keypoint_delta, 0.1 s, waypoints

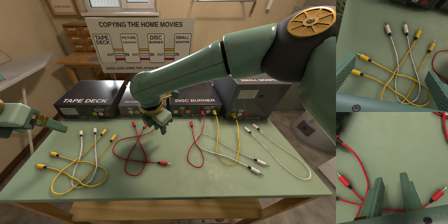R -30 378 329, 13 98 16, 73 1 -68, 26. L -366 282 247, 1 90 43, 100 -1 -1, 110. Base. Head 0 41. Camera 453, 0 66 75, 100 0 0

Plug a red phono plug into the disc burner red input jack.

R497500449518502492493502473 L501500500 B500500500 E496499
